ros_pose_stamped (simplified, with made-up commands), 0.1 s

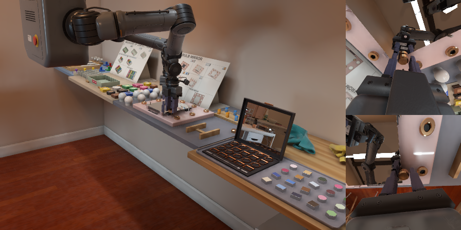R 490 -163 59, 0 0 -100, 15 -99 0, 35. L 605 18 58, 0 0 -100, -78 62 0, 35. Base. Camera -419 -1295 543, 59 73 -33, 79 -62 5
right_pose: {position: {x: 0.4895, y: -0.1625, z: 0.0588}, orientation: {x: 0.997, y: 0.073, z: 0.001, w: 0.001}}
right_gripper: {position: 0.0353}
left_pose: {position: {x: 0.6053, y: 0.0185, z: 0.0579}, orientation: {x: -0.434, y: 0.901, z: -0.002, w: 0.001}}
left_gripper: {position: 0.0347}
base: {forward: 0.0000, left: 0.0000, turn_left: 0.000}

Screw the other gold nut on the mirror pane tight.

right_pose: {position: {x: 0.4894, y: -0.1635, z: 0.0588}, orientation: {x: 0.958, y: 0.287, z: 0.001, w: 0.001}}
left_pose: {position: {x: 0.6053, y: 0.0184, z: 0.0579}, orientation: {x: -0.601, y: 0.799, z: -0.001, w: 0.001}}
